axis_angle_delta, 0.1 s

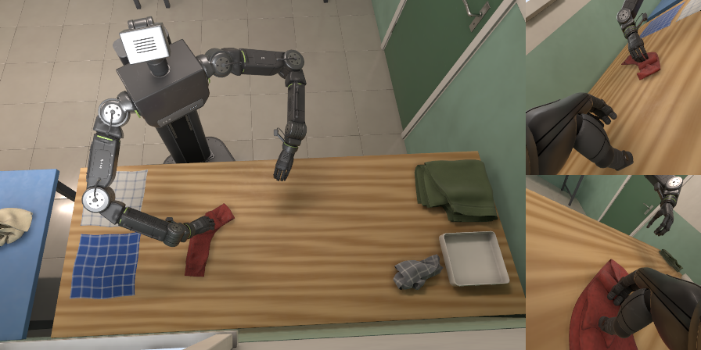R 480 -145 801, 0 9 -100, -5 99 9, 27, tips 13 20 104, 18 60 106, 3 59 105, -11 61 102, -23 62 91. L 475 240 902, 8 -12 -99, -57 81 -14, 52, tips 12 -7 105, 18 -71 105, 3 -72 105, -11 -72 102, -23 -72 92. Base. Camera 909 -119 2217, -32 20 -92, 54 84 0

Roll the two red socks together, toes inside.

right position: 0.0 0.1 -0.5; rotation: -0.47 -0.88 0.10 0.1; gripper: 2.8; thumb: 0.0 -0.1 0.0; index: 0.0 0.0 0.0; middle: 0.0 0.0 0.0; ring: 0.0 -0.1 0.0; little: 0.0 0.0 0.0
left position: 0.0 0.0 0.0; gripper: 5.2; thumb: 0.0 0.0 0.0; index: 0.0 0.0 0.0; middle: 0.0 0.0 0.0; ring: 0.0 0.0 0.0; little: -0.1 -0.3 -0.1
base: 0.0 0.0 0.0
